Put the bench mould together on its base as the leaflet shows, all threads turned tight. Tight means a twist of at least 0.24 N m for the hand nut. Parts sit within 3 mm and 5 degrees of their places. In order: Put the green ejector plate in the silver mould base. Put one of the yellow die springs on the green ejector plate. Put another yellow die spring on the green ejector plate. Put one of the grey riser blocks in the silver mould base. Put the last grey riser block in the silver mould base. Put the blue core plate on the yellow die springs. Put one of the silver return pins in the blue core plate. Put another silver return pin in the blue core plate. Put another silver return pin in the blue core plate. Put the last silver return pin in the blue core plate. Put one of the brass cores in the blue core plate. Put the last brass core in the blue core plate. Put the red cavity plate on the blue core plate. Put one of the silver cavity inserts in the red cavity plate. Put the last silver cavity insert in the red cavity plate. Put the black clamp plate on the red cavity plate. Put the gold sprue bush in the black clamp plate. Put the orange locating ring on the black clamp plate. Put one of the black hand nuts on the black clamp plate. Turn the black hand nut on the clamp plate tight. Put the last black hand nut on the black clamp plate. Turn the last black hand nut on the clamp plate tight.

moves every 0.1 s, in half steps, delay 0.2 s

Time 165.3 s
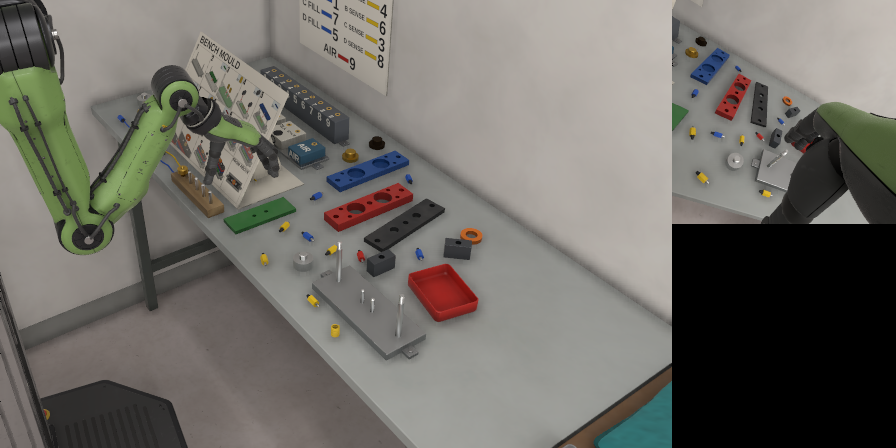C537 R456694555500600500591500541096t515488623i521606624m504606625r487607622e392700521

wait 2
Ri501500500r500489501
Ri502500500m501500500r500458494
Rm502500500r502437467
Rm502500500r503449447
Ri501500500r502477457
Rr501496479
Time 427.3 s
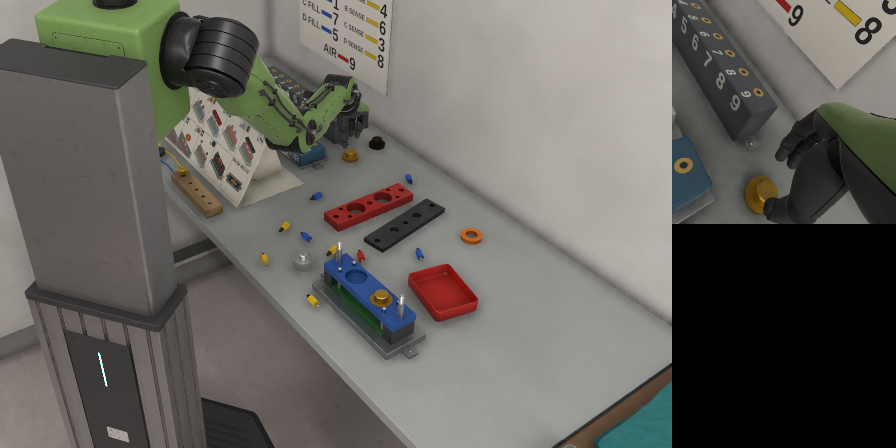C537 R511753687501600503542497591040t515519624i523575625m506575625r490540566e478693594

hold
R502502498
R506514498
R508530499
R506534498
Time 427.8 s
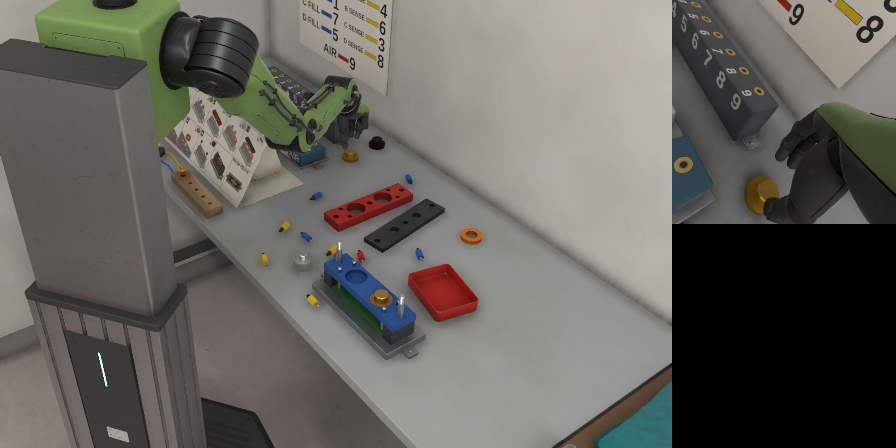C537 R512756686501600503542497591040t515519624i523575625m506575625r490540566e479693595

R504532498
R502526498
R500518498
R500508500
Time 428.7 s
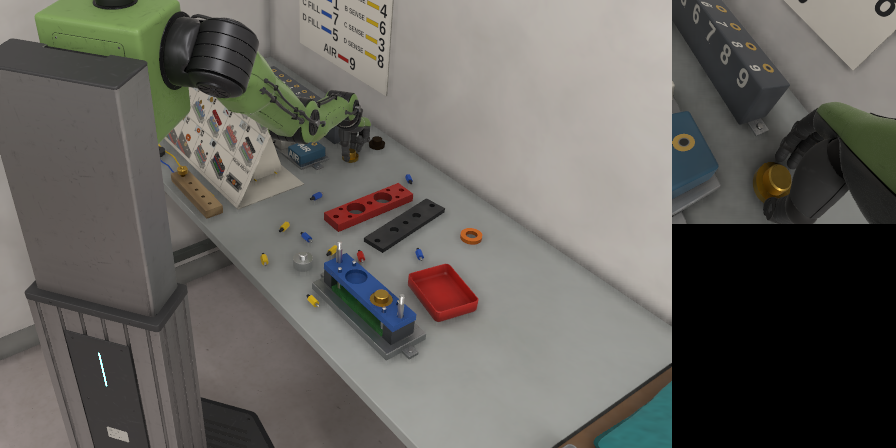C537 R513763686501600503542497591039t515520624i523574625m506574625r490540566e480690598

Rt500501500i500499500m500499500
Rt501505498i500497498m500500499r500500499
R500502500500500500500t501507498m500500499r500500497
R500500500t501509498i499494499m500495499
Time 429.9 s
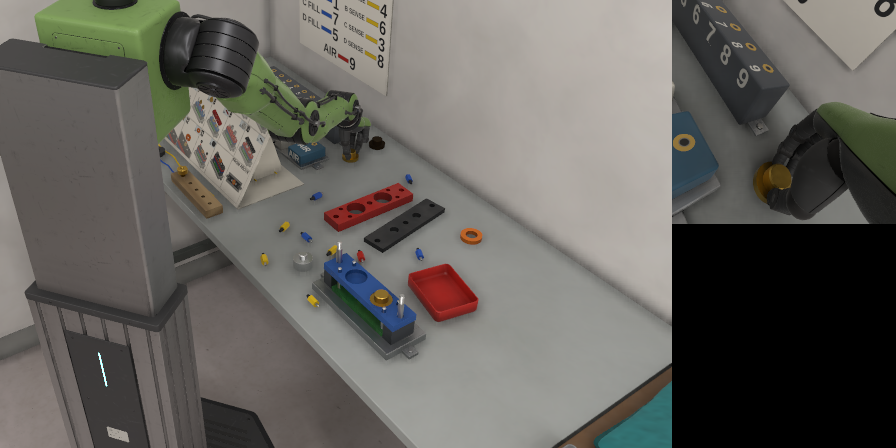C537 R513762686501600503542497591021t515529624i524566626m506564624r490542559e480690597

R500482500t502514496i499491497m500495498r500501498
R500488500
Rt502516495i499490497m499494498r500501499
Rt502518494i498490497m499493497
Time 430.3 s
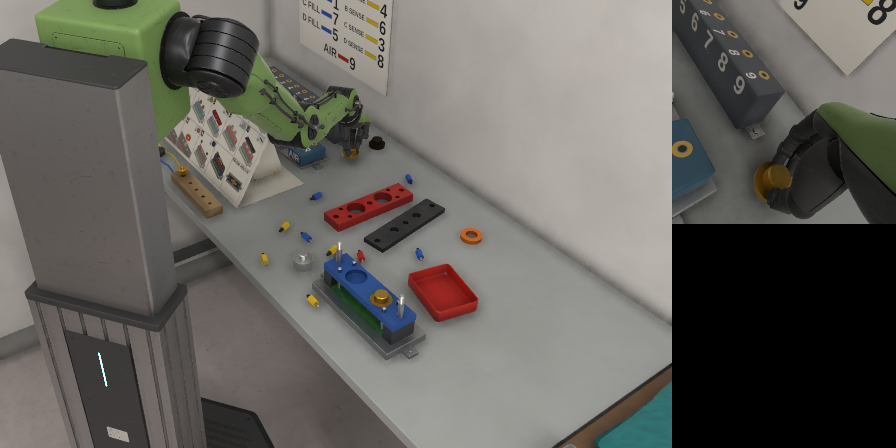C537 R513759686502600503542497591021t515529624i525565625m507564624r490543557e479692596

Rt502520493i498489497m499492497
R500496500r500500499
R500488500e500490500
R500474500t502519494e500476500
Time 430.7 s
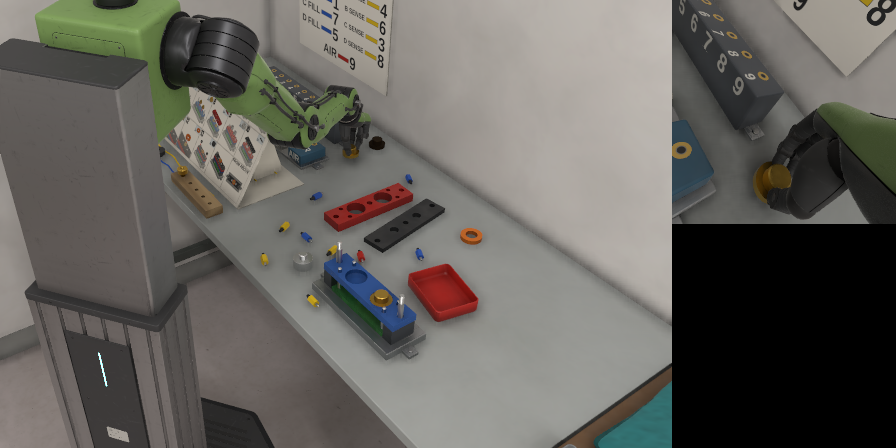C537 R513759686502600503542497591020t515530624i524566626m506563624r490543556e479692596

R500458500e500464500
R498448500e500462498
R498448500e498462496
R498456500e500460498
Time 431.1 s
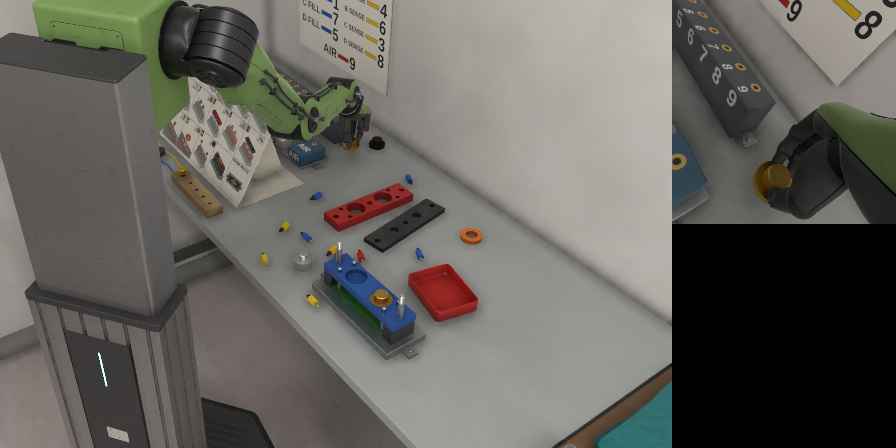C537 R513751686502600503542497591020t515530624i525566626m506563624r490543556e479685595

R500458500e500460500
R500458500i497487496e500460500
R500458500e500460500
R500466500e500456502
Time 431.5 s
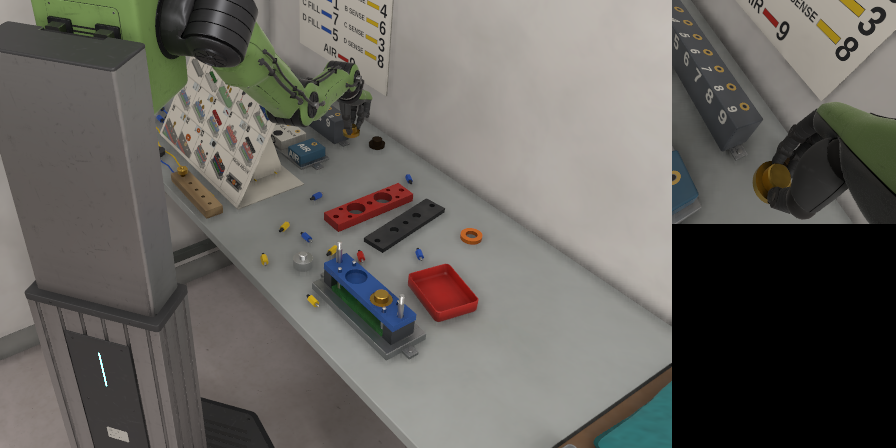C537 R513742686502600503542497591020t515530624i524566626m505563624r490543555e479677595

R500480500e502462504
hold
hold
hold
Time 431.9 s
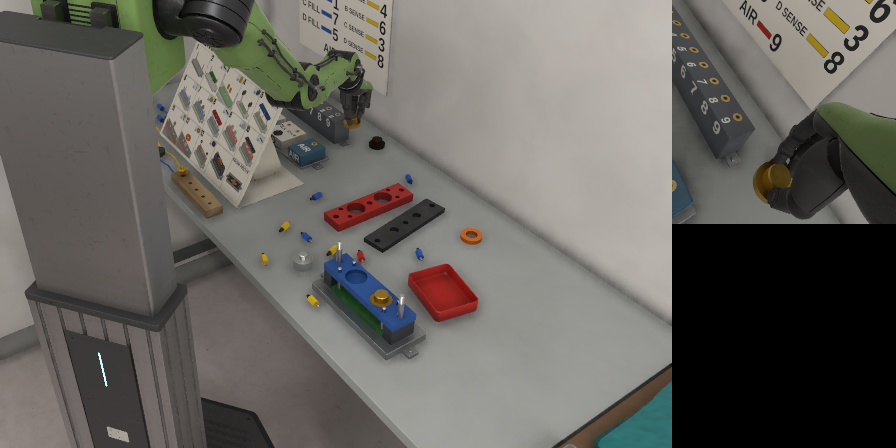C537 R513737686502600503542496591020t515530624i524566626m505563624r490543555e479669596

hold
hold
B499500494
B495500480
B490500462
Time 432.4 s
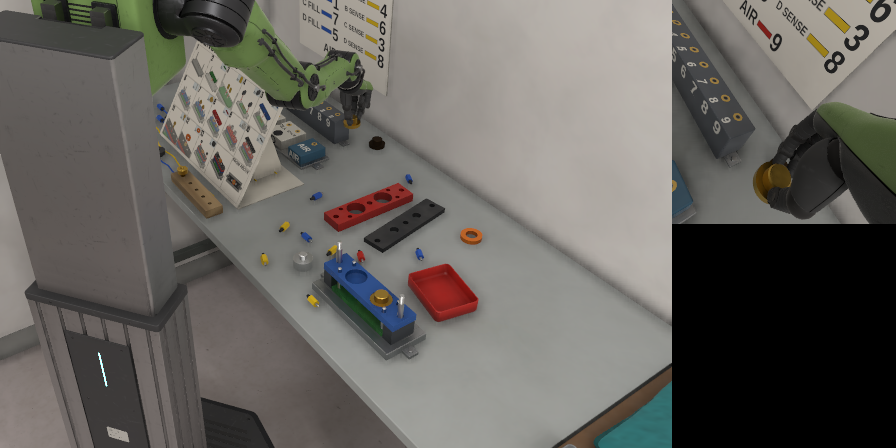C537 R513737686502600503542497591020t515530624i524566626m505563624r490543555e480670595

R502496494 B486501448
R502494492502502500500 B484501440
B484501441
R496498500500500500500 B486501450
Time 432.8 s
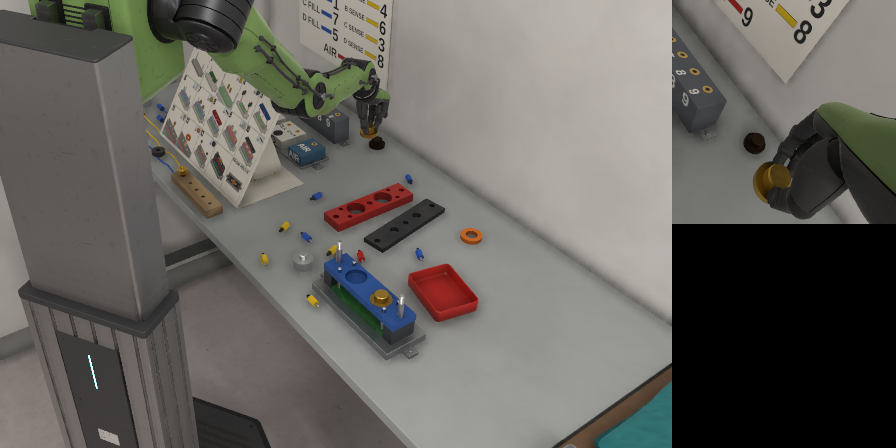C537 R532737663502600503555496583020t515530624i523566626m505563624r490543555e485670579

B490500465
R499500506 B495500484
R499500506
hold
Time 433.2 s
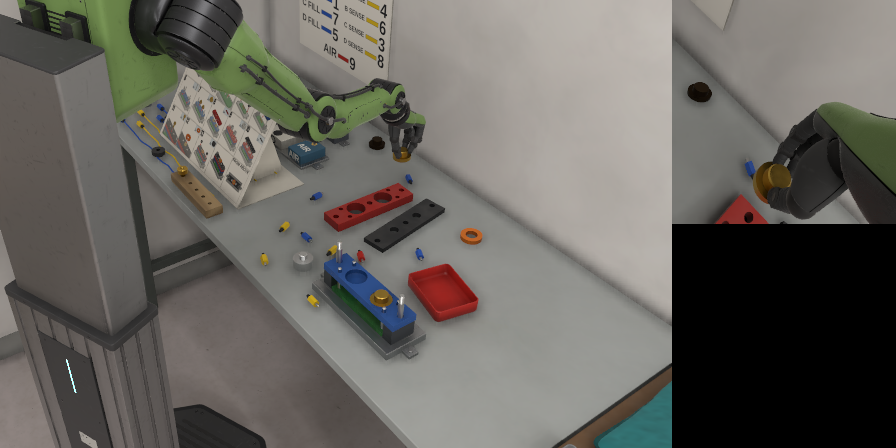C537 R543737644502600503564496577020t515529624i523566626m505563624r490543555e488670566

R500500502
hold
R500496498500500500500
hold
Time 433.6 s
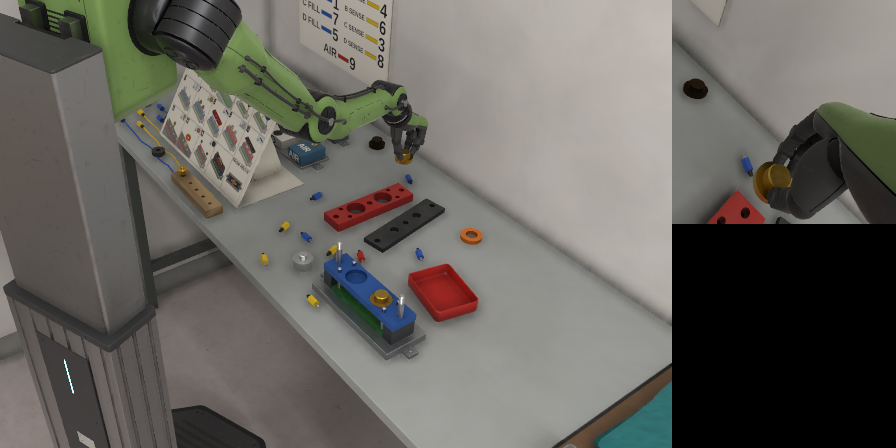C537 R543738646502600503564497577020t515529624i523566626m505563624r490543555e488670567

hold
R496494491
R494490477500502500500
R487490456500504500500
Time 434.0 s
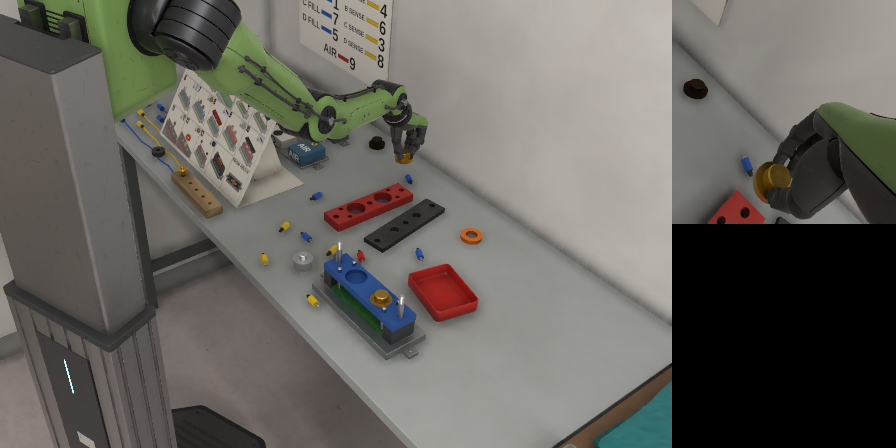C537 R543737645502600503564497577020t515529624i523566626m505563624r490543555e487671566

R480490437500506500500
R472494420500508500500
R471496410500508498500
R469500404500508498500
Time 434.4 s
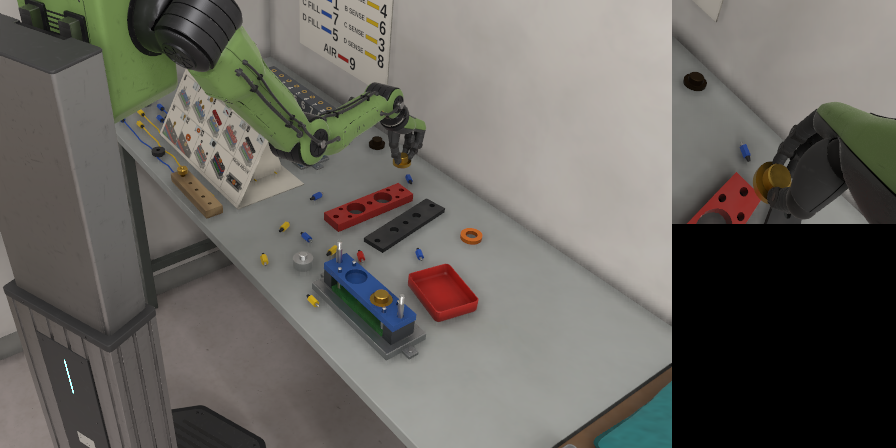C537 R540735634503600502567497574020t515529624i523566626m505563624r490543555e481682551

R469502402500510500500
R469502402500510500500
R469502404500510500500t501519494m501494498
R469502402498508498500
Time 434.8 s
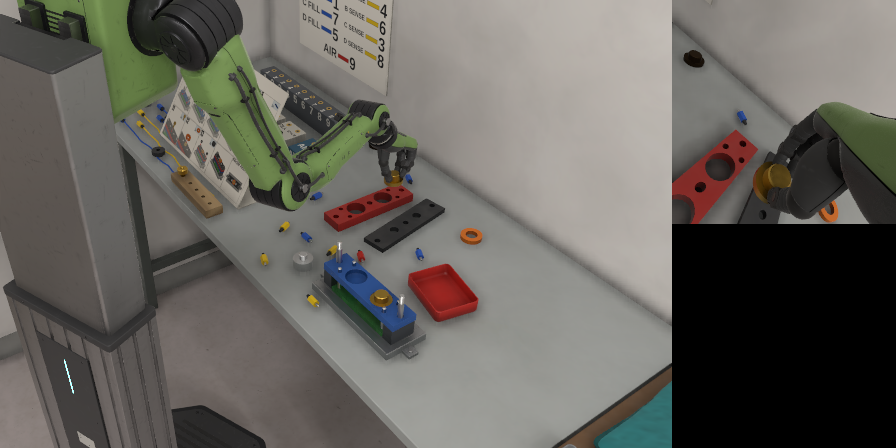C537 R532735610504600502572496569020t515529624i523566626m505563624r490543555e475690530

R469504402498508498500
R469506404500508500500
R469508402500508500500
R469508402
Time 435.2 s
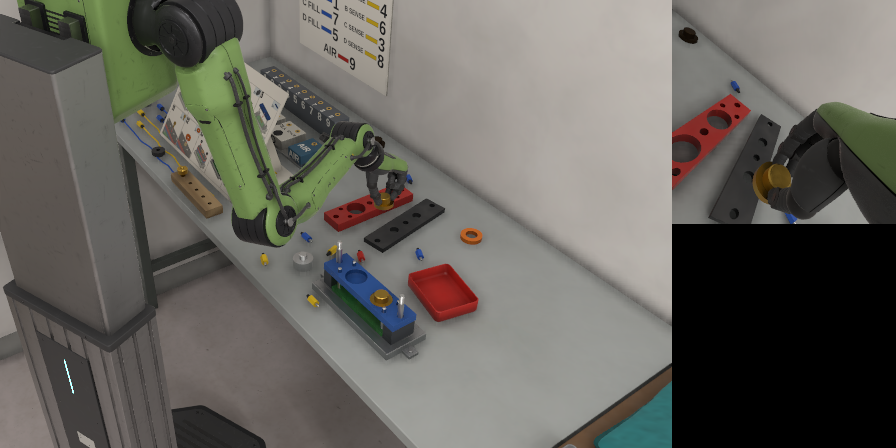C537 R526736589505600502577495564020t514529624i524566625m506563625r490543555e470691507

R469508402500502500500
R469508402
R469510404
R473512412500496502500
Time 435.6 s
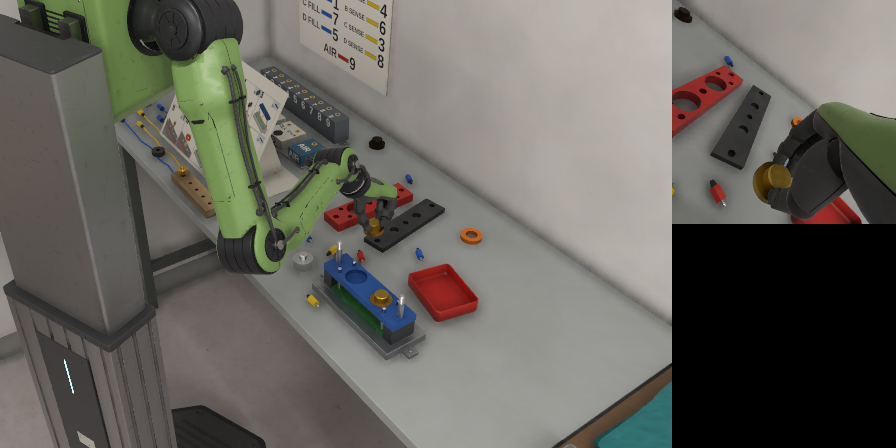C537 R519738567505600502578495562020t514529624i524566625m506563625r490543555e468684483

R477514423500496502500
R482514440501496504500
R486514460
R492508479498498502500
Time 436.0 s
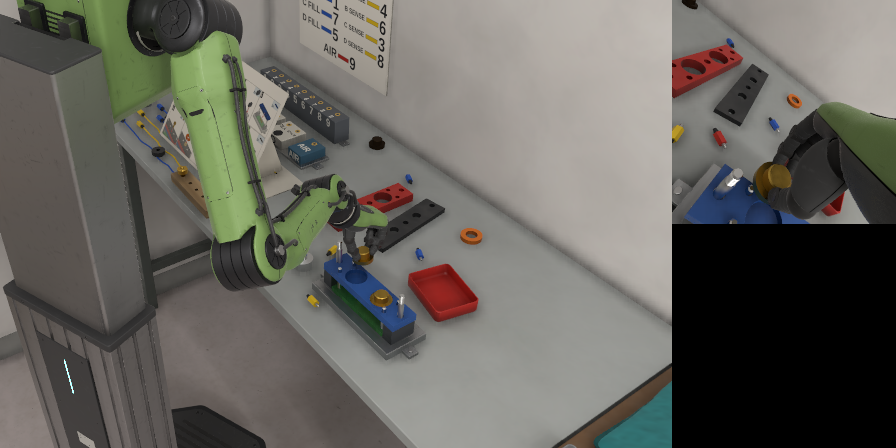C537 R515741552504600502577496564020t514529624i524566625m506563625r490543555e471672466

hold
hold
hold
hold
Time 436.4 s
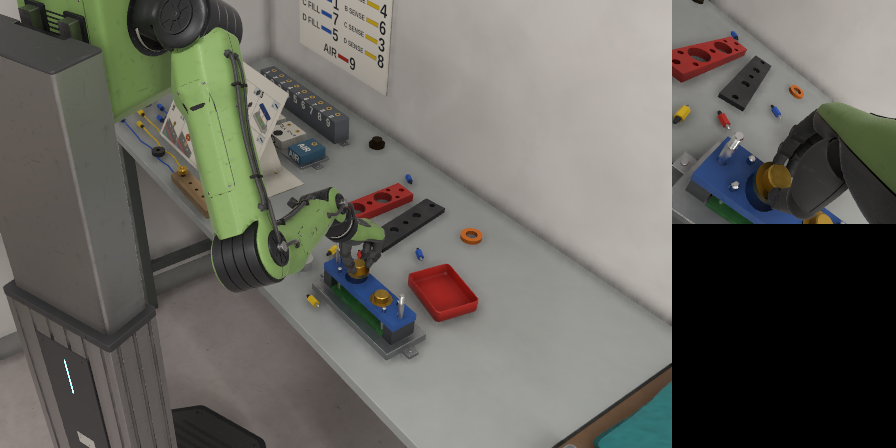C537 R514742548502600502576497565020t514529624i524566625m506563625r490543555e471670464

R498504498500504502500
R496508499501508504500
R496510499501508504500
R498508498501506504500
R498508498
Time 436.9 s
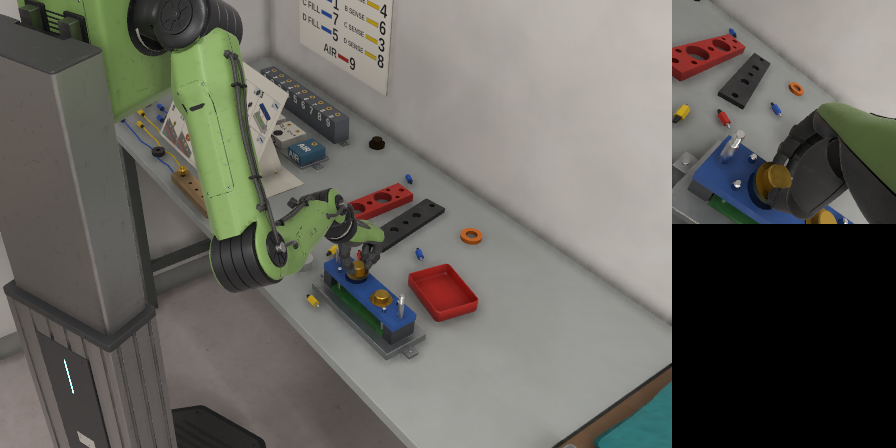C537 R513744547500600503579498562020t514529624i524566625m506563625r490543555e470671465

R498510500
R500512500
R500512500
hold
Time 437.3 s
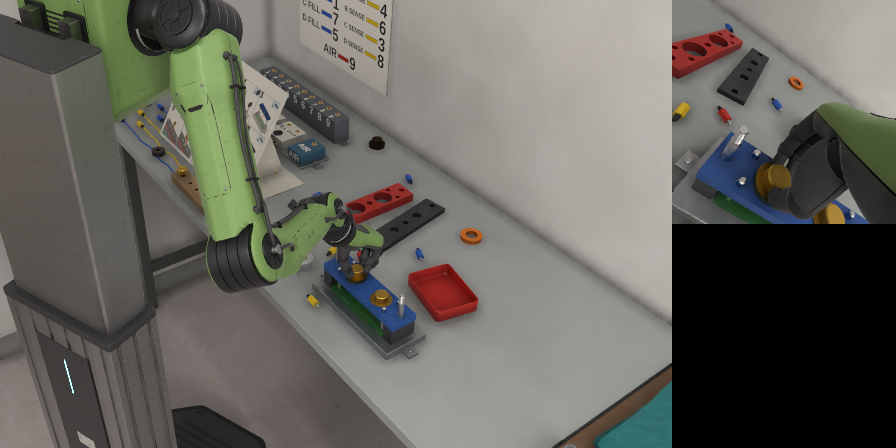C537 R513746547499600503579499561020t514529624i524566625m506563625r490543555e468672466

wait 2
R500500500t501510498i499494499m500496499
Rt500501500i500500501m500499500
Rt500499500i500502500m500502500
Rt500498500i500503500m500503500
Rt500496500i500504499m500504500
Rt500493500i500506500m500507500r500499502
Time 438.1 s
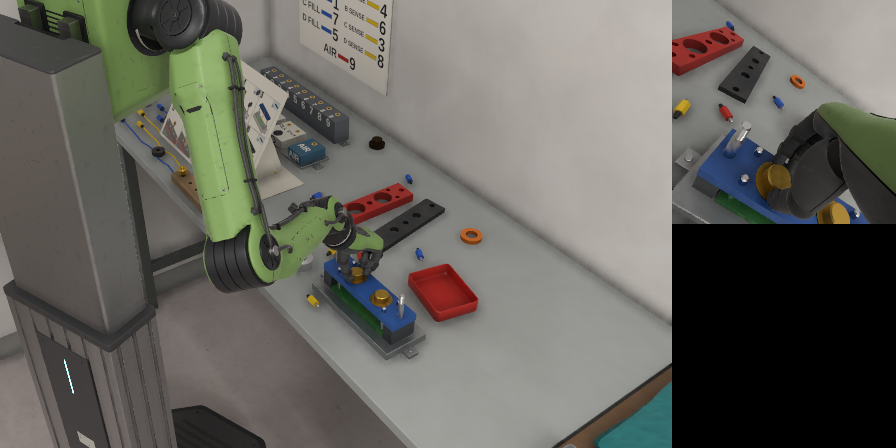C537 R513747547499600503579499561024t514527624i524568626m506565625r490543555e468673467

Rt501492500i500504500r500499505
Rt501493500i500502500r500499506
Rt501495500r500499505
Rt501500500r500499505
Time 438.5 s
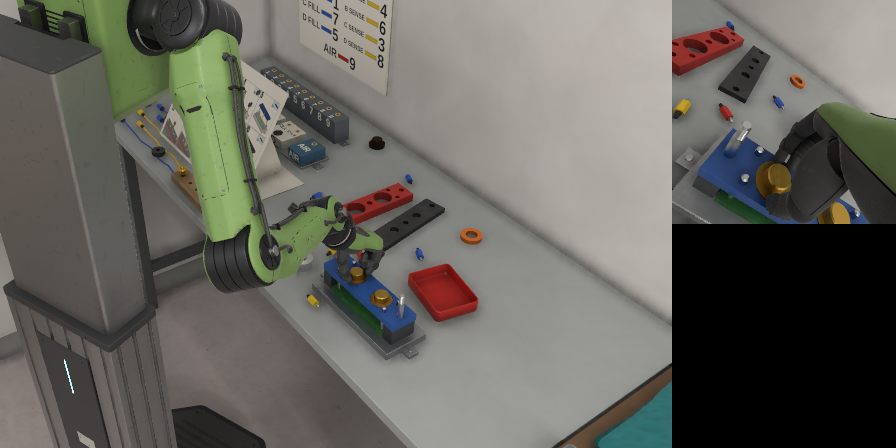C537 R513747547499600503579499561037t515520624i524573626m506572625r490542560e468673467

R500490500t500494500i500508499m500508500r500499504
R500470500t500486500i500516500m500517500r500499503
R509454494500508500500t500486500i500515500
R525448483498518502500m500510500
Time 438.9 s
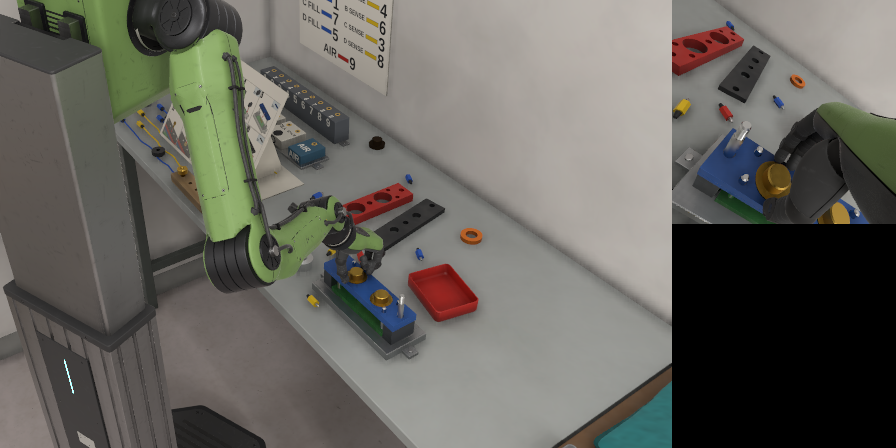C537 R513746547499600503580499561045t515516624i524577625m506576625r490541565e469671465

R538456474498524502500i500503500
R545470469498530502500
R545482469500530502500
R541490472500528500500
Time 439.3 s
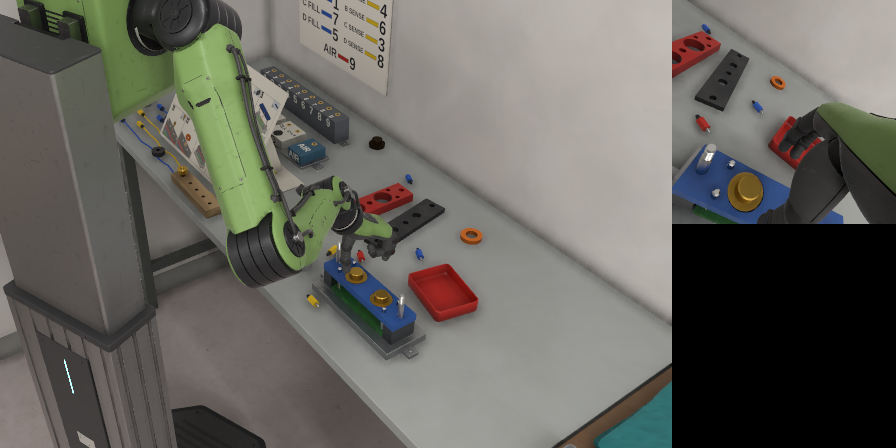C537 R520735542498600502589501546070t515504624i524589626m507590625r490540566e482662461

R532496478500524500500
R525502483500518500500
R517504491500510498500
R507502497
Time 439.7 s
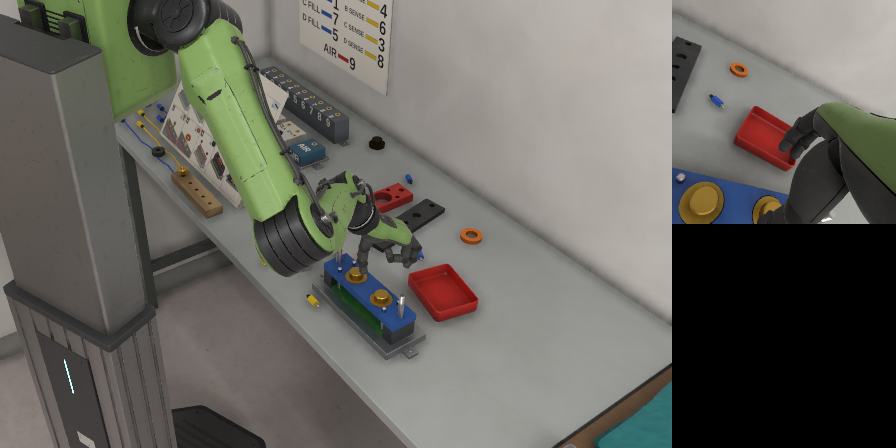C537 R527734537498600503595501531070t515504624i524589626m507590625r490540566e488657461

R502498500500502500500
hold
hold
R500498502
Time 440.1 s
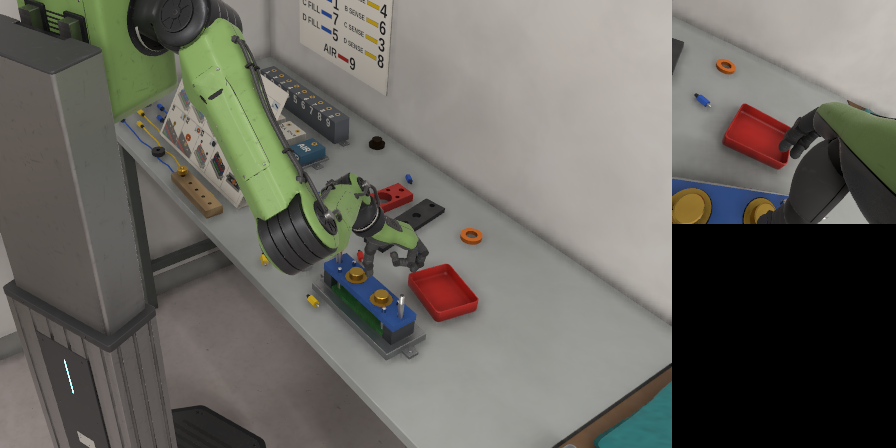C537 R528734536498600503596501527070t515504624i524589626m507590625r490540566e488657461

R500492502e498494500
R500488500e498488500
R498490500
hold
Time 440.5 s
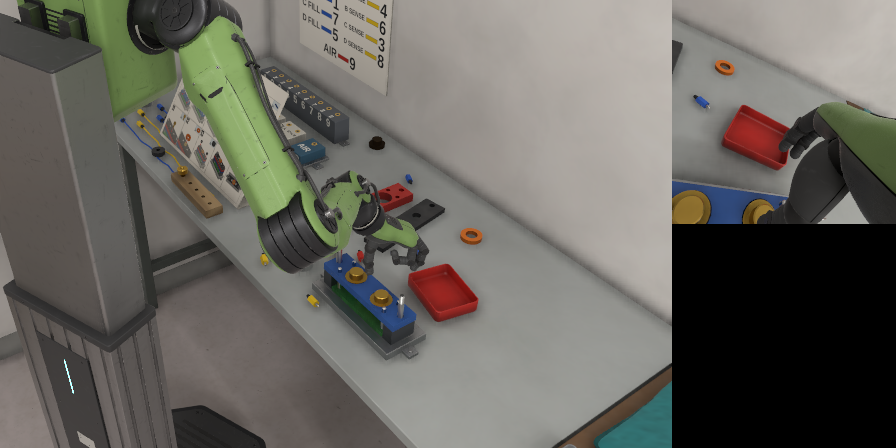C537 R528733536498600503596501527070t515504624i524589626m507590625r490540566e488656461

R500500500
hold
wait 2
B501500505
B502500516
